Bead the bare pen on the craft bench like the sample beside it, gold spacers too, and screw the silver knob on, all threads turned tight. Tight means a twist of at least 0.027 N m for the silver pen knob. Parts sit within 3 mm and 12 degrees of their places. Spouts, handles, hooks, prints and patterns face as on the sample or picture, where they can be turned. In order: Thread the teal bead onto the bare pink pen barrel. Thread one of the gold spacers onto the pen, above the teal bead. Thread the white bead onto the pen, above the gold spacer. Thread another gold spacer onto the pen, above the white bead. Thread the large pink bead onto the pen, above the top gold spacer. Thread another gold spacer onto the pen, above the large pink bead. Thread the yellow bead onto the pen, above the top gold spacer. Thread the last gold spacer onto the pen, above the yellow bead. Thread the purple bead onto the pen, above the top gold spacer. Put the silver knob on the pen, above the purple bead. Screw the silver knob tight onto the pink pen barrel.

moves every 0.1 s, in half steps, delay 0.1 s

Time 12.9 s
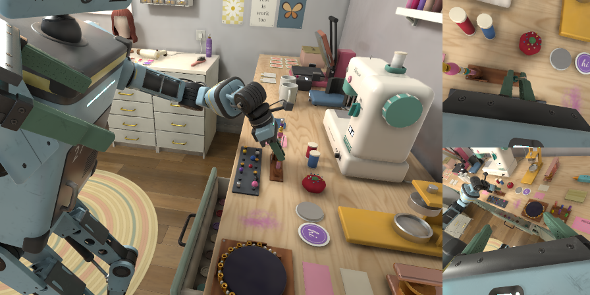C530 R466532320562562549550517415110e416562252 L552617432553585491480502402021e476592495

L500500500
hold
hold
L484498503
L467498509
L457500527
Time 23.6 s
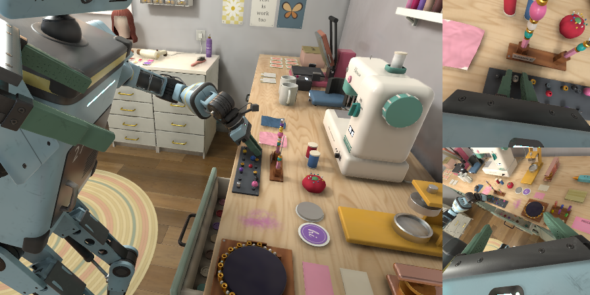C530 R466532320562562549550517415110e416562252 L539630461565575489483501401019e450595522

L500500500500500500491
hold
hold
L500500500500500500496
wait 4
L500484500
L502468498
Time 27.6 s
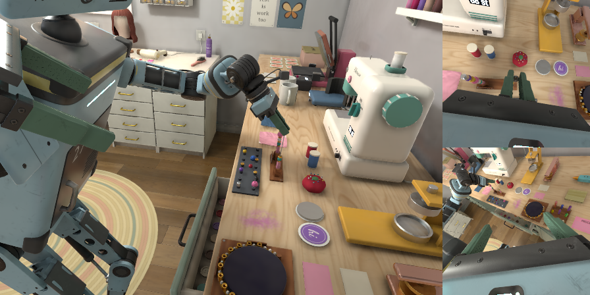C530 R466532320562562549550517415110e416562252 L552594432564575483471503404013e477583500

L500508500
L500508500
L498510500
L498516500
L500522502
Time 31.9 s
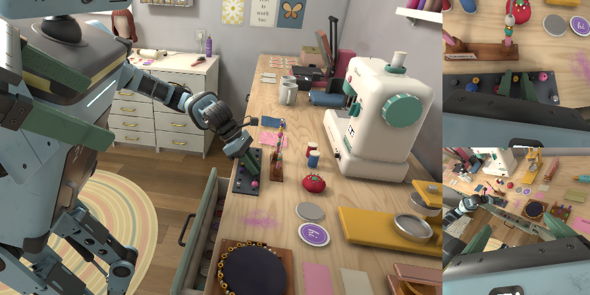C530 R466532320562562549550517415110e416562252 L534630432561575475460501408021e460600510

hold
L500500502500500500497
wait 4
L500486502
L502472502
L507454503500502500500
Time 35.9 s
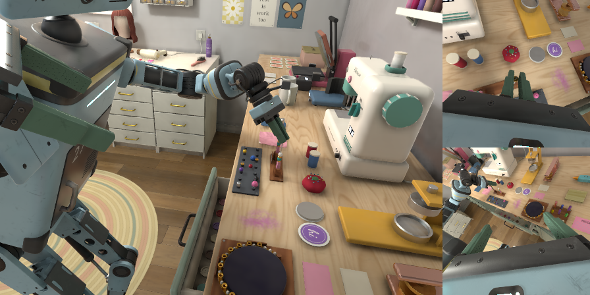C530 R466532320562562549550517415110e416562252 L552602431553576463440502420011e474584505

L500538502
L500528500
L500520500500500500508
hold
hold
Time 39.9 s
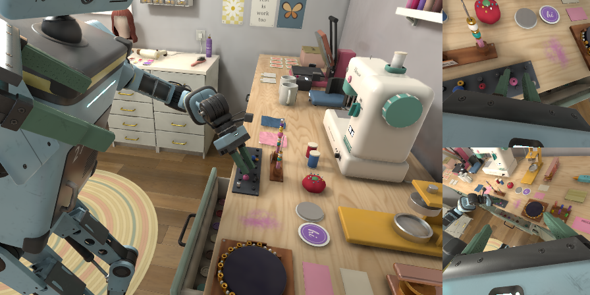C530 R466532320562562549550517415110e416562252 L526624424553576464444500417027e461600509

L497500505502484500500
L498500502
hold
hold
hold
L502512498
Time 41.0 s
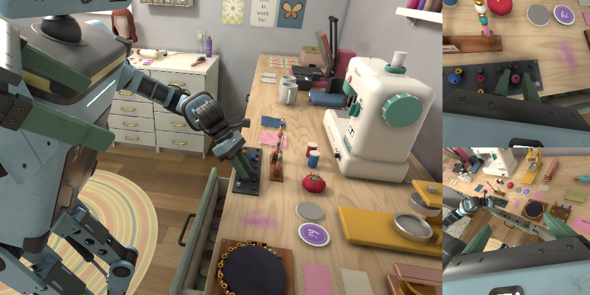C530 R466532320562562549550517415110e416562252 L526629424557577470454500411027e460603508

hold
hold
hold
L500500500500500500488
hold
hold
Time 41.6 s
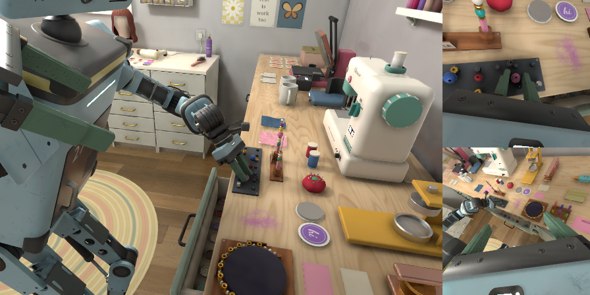C530 R466532320562562549550517415110e416562252 L525631424557577471454500411027e459604507

hold
hold
L500500500500500500496
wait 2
L500486502
L502468502
L511450506500498500500
L521438512
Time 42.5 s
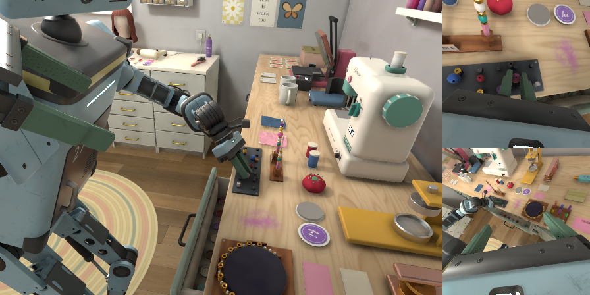C530 R466532320562562549550517415110e416562252 L526628424557577471454500411017e460602507

L533424520500496500500
L542418526500494502500
L548412527500494500500
L548412527500494500500
L546420525500492500500
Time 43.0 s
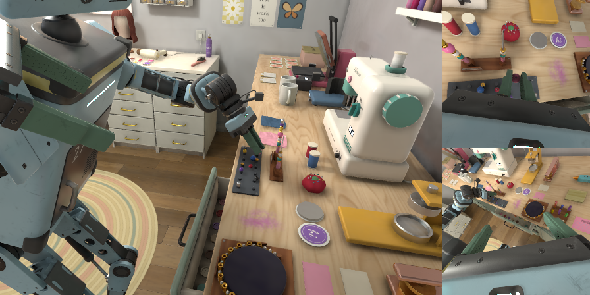C530 R466532320562562549550517415110e416562252 L535607430558577473458500409017e468593507

L543432520
L538458507502496500500
L532484498
L518498496500498498500
L506500499
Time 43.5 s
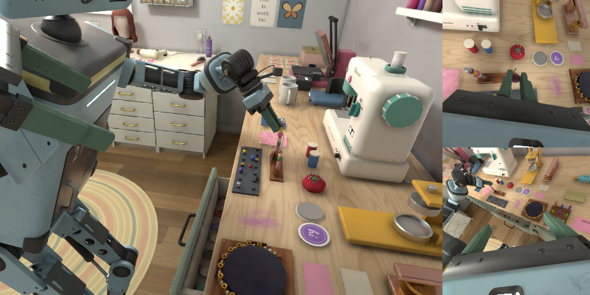C530 R466532320562562549550517415110e416562252 L546592433559577476462500407017e475584503

hold
hold
hold
hold
hold
L507500496502500502500
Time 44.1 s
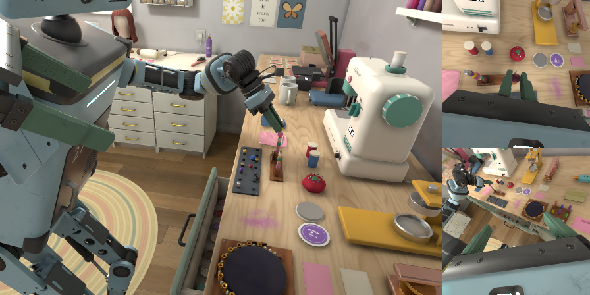C530 R466532320562562549550517415110e416562252 L547592433560576476463500407017e475584503

L517502492504500501500
L520504490
L516506491502500500500
L511506496502500500500
L506506499
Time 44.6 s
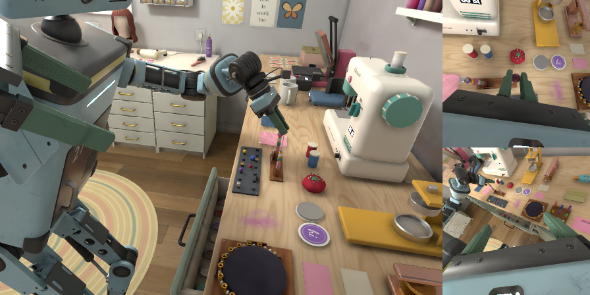C530 R466532320562562549550517415110e416562252 L551593431559577478463502407017e477584500

L502506500
L500508498
L500508500
L500510500
L500516500
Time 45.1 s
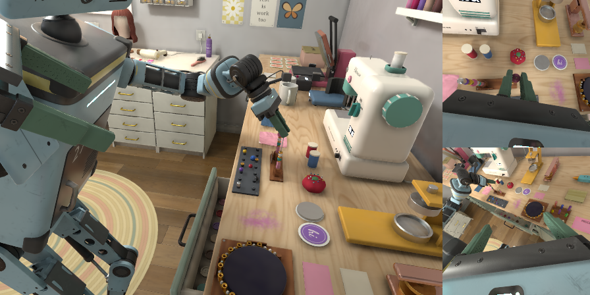C530 R466532320562562549550517415110e416562252 L552595431559577478463503407017e477584499

L498522500
L498530502
L500536502
L500536502
L500532502
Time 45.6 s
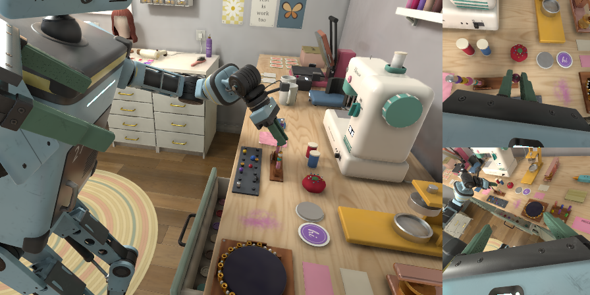C530 R466532320562562549550517415110e416562252 L551603431559578478463503407017e475588500

L500528500
L500520500500500500510
hold
hold
L500500500
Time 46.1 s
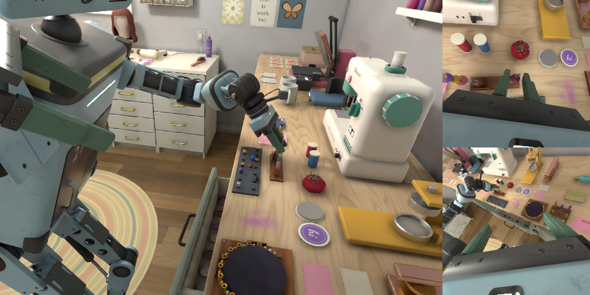C530 R466532320562562549550517415110e416562252 L551608432559577478463503407027e474591501

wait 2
L487498505
L472498512
L455506519
L442514524500498500492e466506544
L433530530498496500500
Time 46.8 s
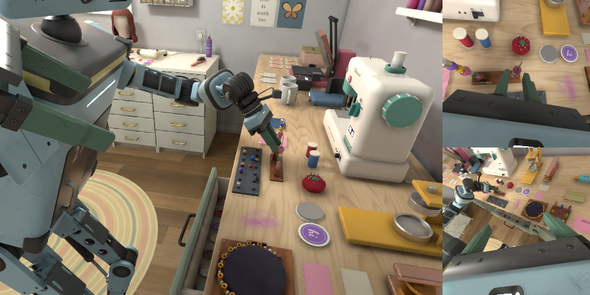C530 R466532320562562549550517415110e416562252 L546608434559577478463503407027e470591505

L427546533498494502500
L429552531498494502500
L434552528498496502500
L455542519498496502500
L476532511
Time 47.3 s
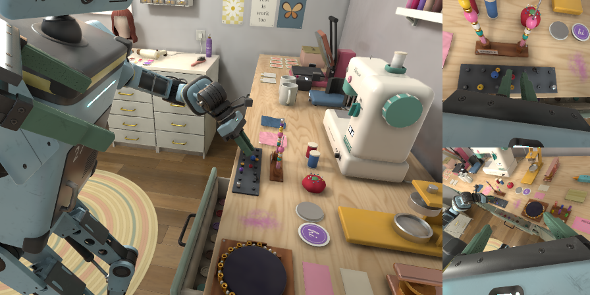C530 R465532320562562549550517415110e416562252 L527620442560578480467501406019e456596517

L493518504
hold
L500500500
hold
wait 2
L502510498
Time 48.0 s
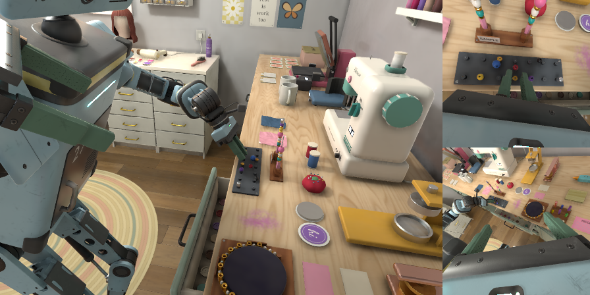C530 R466532320562562549550517415110e416562252 L523624444559578480468501405019e452597519

L505518495
L504520497
L502518500
L502516500
L502514498
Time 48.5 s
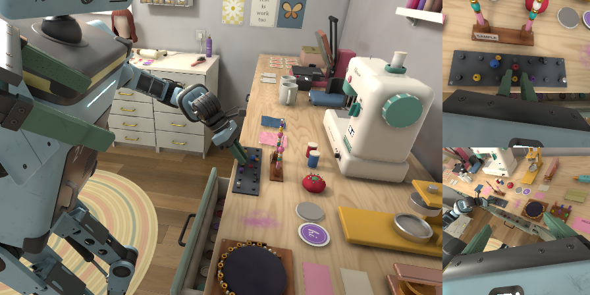C530 R466532320562562549550517415110e416562252 L524628443559578481468501405019e452599518

hold
L500502500
L500500500500500500490
hold
hold
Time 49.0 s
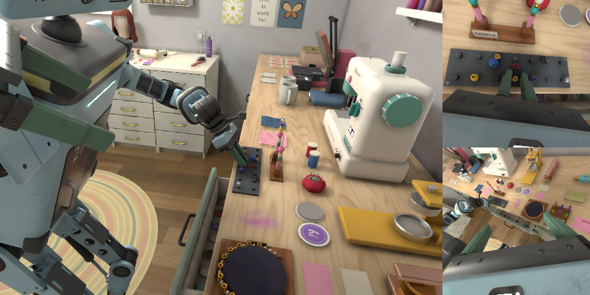C530 R466532320562562549550517415110e416562252 L524630443559578481468501405018e451600518

hold
hold
L500500500500500500497
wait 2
L500486500
L502468498
L511450494
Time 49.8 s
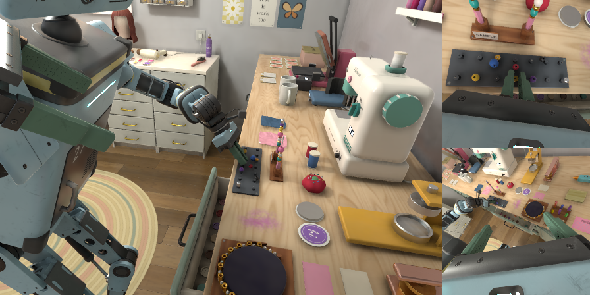C530 R466532320562562549550517415110e416562252 L524628443559578481468501405011e452599518

L524438489e538476486
L540428484500498500500e550470476
L549420480
L552416477500498500500
L552418477500496500500
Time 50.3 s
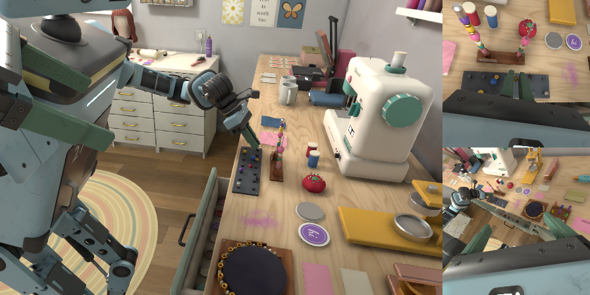C530 R466532320562562549550517415110e416562252 L534609439560578481469501405011e463593513

L551424477
L549434478
L542462483
L533486489
L518498496
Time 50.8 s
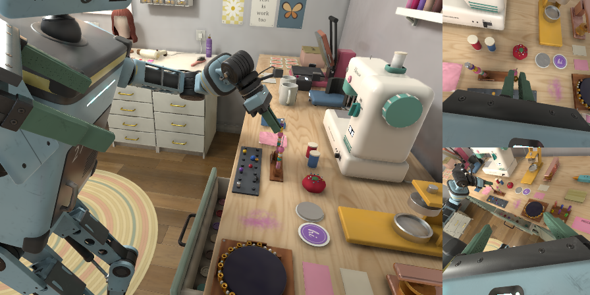C530 R466532320562562549550517415110e416562252 L547593433560578482471500404011e476584502

L506500499
hold
L500502500500498500500
hold
hold
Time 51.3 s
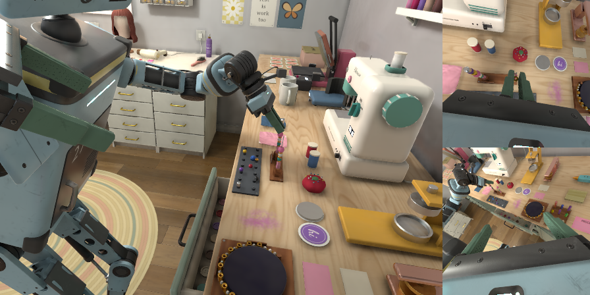C530 R466532320562562549550517415110e416562252 L548593433560578482471500404011e477584500

hold
L505500497502500500500
L513500493504500499500
L517504492
L515506493504500497500
L507506496
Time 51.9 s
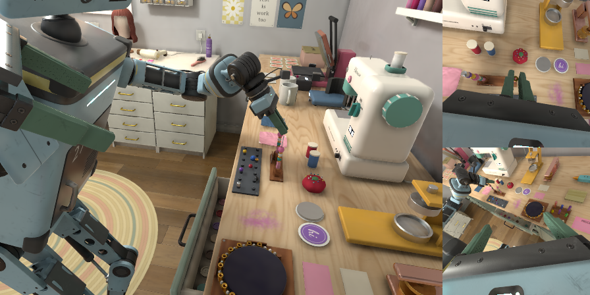C530 R466532320562562549550517415110e416562252 L551594432560578484471502404011e478583498

L504506499
L502506502
L500506500
L500508500
L500510500
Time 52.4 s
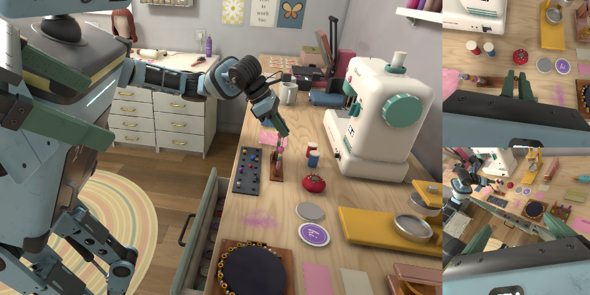C530 R466532320562562549550517415110e416562252 L552595431561578485471504404011e478584498

L500516502
L500522502
L500528500
L500532500
L500526502
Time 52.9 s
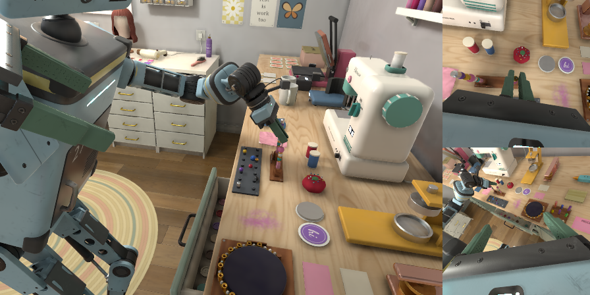C530 R466532320562562549550517415110e416562252 L552601432561578485471504404011e477586498

L500520502500500500508
L500510500
hold
hold
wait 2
L486498503
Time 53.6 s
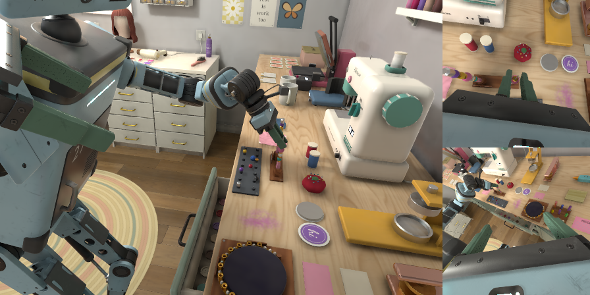C530 R466532320562562549550517415110e416562252 L552605432561578485471504404019e476589499

L471498510
L458502523
L450512537498496502503
L450526555498494500500
L453538571498492500500
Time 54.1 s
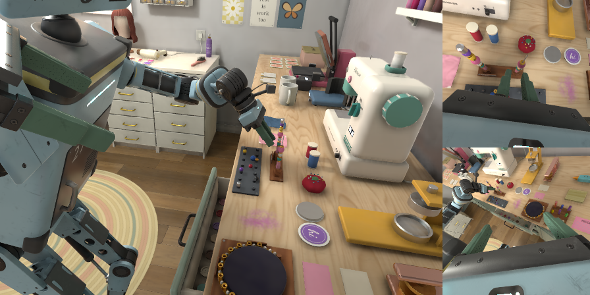C530 R466532320562562549550517415110e416562252 L542606438561578485473503404022e471590505

L456542576498490500500
L456544576498490500500
L457544572498492500500
L462544565498492500500e432488555
L472538544498494500500
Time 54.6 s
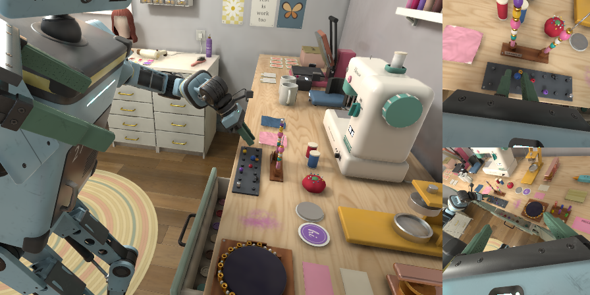C530 R466532320562562549550517415110e416562252 L530618458562577489481501402022e452592523

L485528526498496500500
L494516509
hold
hold
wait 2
L504510499502500500500
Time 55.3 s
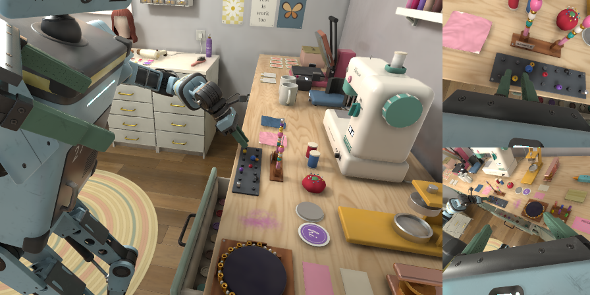C530 R466532320562562549550517415110e416562252 L527623463563577490484500401022e444591528

L505522497
L504526497
L502522498
L502518498
L502514500
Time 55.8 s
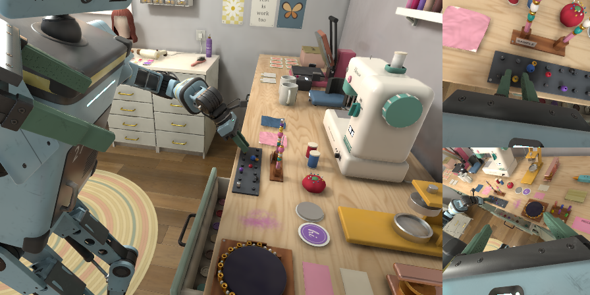C530 R466532320562562549550517415110e416562252 L527628463563577490484501401022e444593527

L500508500
hold
hold
L500498500500500500488
hold
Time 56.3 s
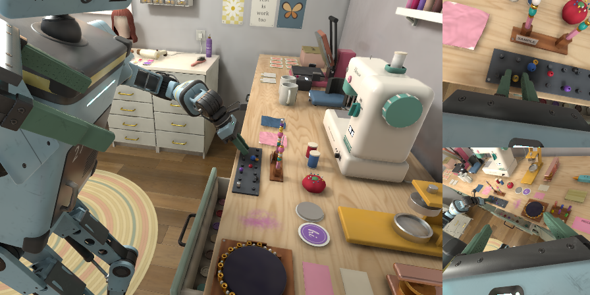C530 R466532320562562549550517415110e416562252 L527630463563577490484501401022e444594527

hold
L500500500500500500496
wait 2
L500488500
L502472498
L508458490502502500500
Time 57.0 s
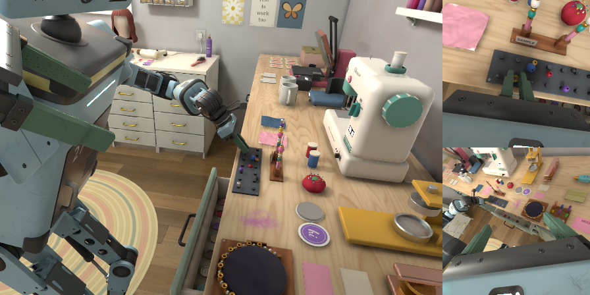C530 R466532320562562549550517415110e416562252 L527628463563577490484501401013e444594527

L514450477502504502500
L525440460500508502500
L532436447500512500500
L535434442500512500500
L535432440500512500500e567478456
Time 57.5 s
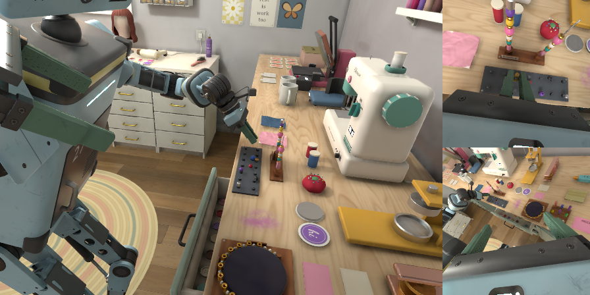C530 R466532320562562549550517415110e416562252 L533612453562578487477502403013e454592521

L535432442500512500500
L535432442500512500500
L534442448498512500500
L534452454500510498500
L532472467500508498500
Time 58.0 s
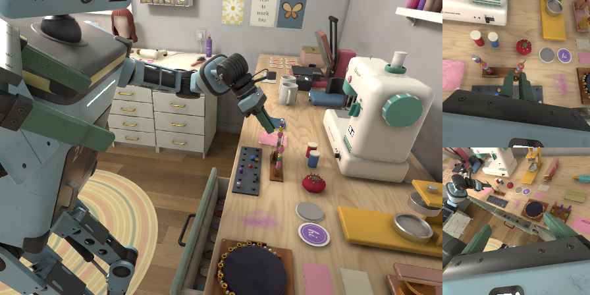C530 R466532320562562549550517415110e416562252 L543595437559578479466501406013e471585508

L527492480500506500500
L515500493
hold
hold
hold
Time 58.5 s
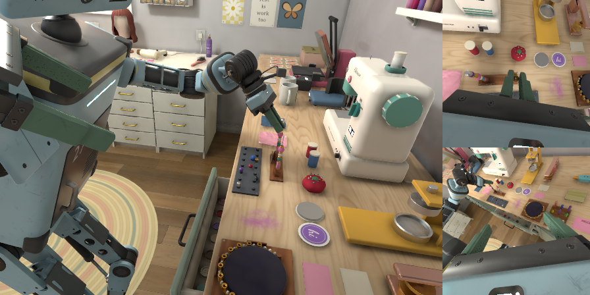C530 R466532320562562549550517415110e416562252 L548593434559578477463501407013e476583503

hold
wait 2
L509502496
L516502491502500500500
L518504488
L514506491502500500500
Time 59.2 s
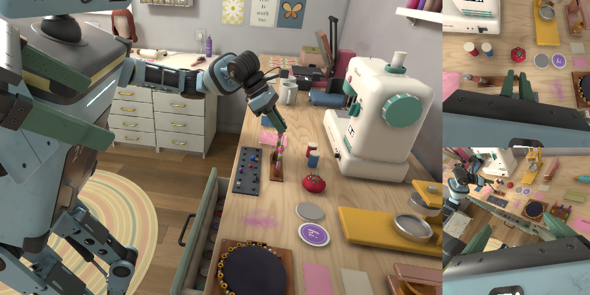C530 R466532320562562549550517415110e416562252 L550593432559578478463502407013e476583501

L509506494
L504506497
L502506500
L500508500
L500508500
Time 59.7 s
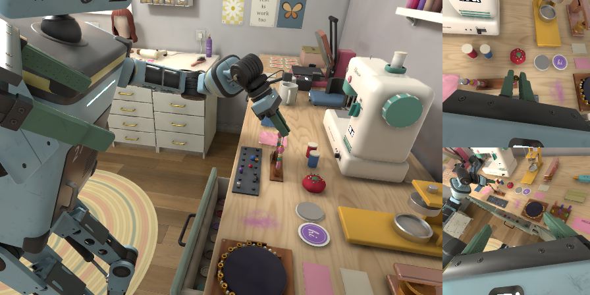C530 R466532320562562549550517415110e416562252 L552595431559578478463502407013e477583500

L500510500
L500514502
L500520502
L500524500
L500526500
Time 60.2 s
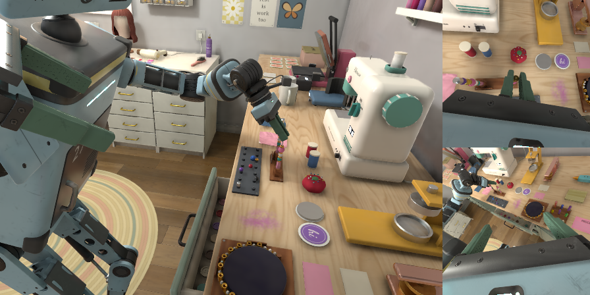C530 R466532320562562549550517415110e416562252 L552599431559578478463502407013e477585500

L500522500
L500516500500500500510
L500508502500500500508
hold
L500500500
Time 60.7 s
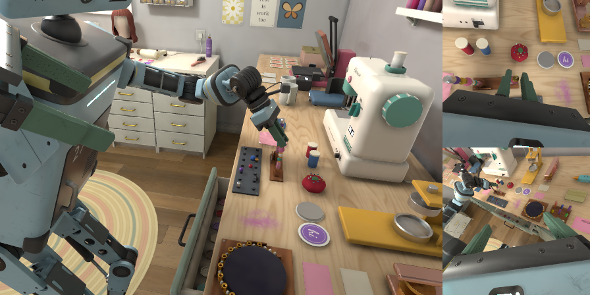C530 R466532320562562549550517415110e416562252 L552603432559578478463502407021e475587500

hold
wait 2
L487498505
L472500512
L460510524500502500500
L456524535500508502500
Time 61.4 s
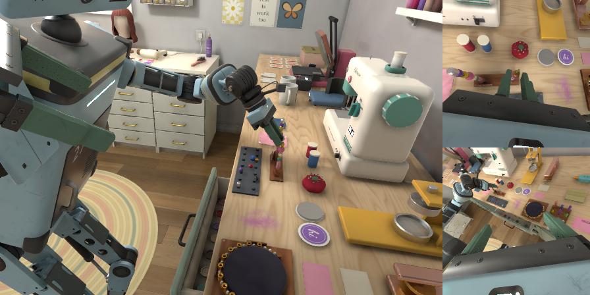C530 R466532320562562549550517415110e416562252 L548603433559578478463503407021e474588502

L461544549501514506500
L469564557502520508500
L473572559502522510500
L476566552502520508500
L485552536501514506500
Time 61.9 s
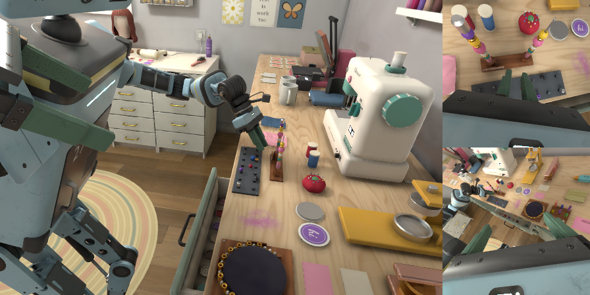C530 R466532320562562549550517415110e416562252 L538618447550581471448501414021e460591516

L491536518501508504500
L497518507500504502500
hold
L500500500
hold
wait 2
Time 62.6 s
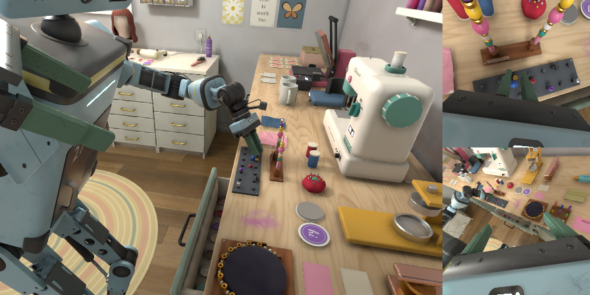C530 R466532320562562549550517415110e416562252 L537625451547583468444500417021e455592520

L502508498
L503516495
L503520495
L501518496
L500516498502500500500
L500512500
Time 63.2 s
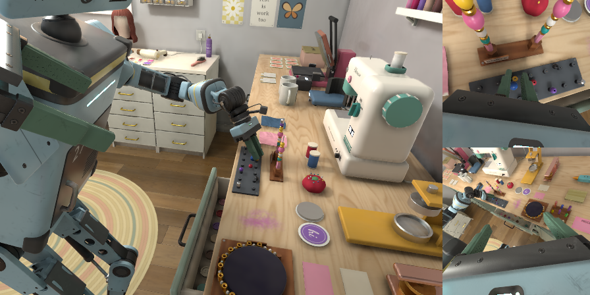C530 R466532320562562549550517415110e416562252 L537629450547583468444500417021e455593519

L500506500
hold
hold
L500500500500500500489
hold
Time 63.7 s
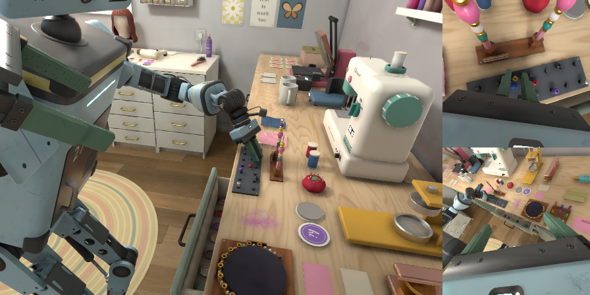C530 R466532320562562549550517415110e416562252 L537630450547583469444501417021e455594519

hold
L500500500500500500497
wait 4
L500486500
L500470498
L504446491498498500500
L507442484500496500500
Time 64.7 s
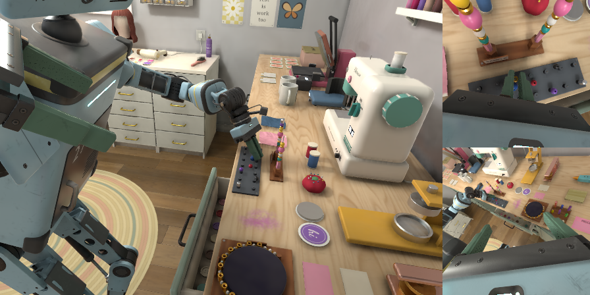C530 R466532320562562549550517415110e416562252 L537627450547583469444501417011e456593519

L516428470500494500500
L521418461500492500500e553470469
L524414458500490500500
L524414456500490500500
L522420459500492500500
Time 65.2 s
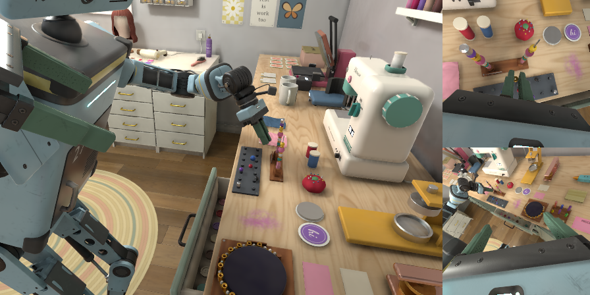C530 R466532320562562549550517415110e416562252 L542607442549583472449501414011e467586512

L525434464500492500500
L527462472500494500500
L525488481500496500500
L514500491
hold
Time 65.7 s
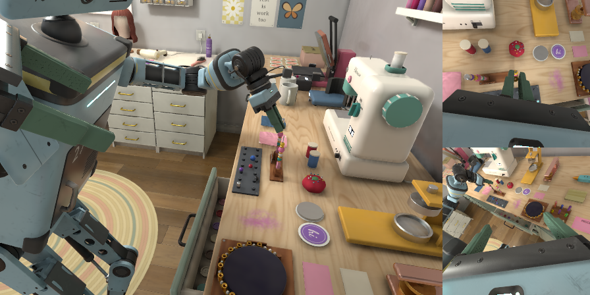C530 R466532320562562549550517415110e416562252 L548593433550583475455500411011e478580502

hold
hold
L500500500
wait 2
L505500497502500500500
L511502492504500499500
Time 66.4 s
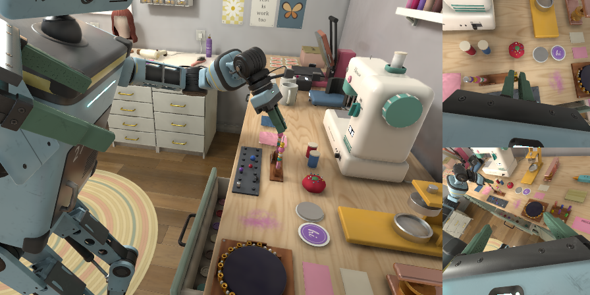C530 R466532320562562549550517415110e416562252 L549593433550583475455500411011e478580501

L514504491504500501500
L513506493
L507506494502500500500
L504508497
L502506500
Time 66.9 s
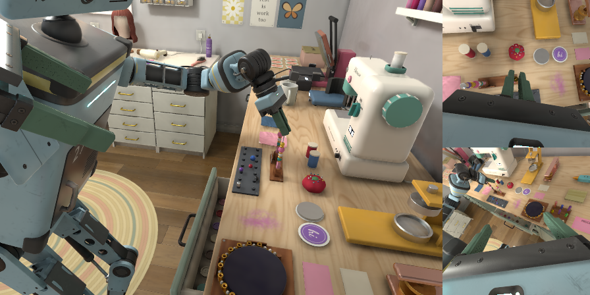C530 R466532320562562549550517415110e416562252 L552594431550584477455503411011e480579498

L500508500
L500508502
L500510502
L500514500
L500518500
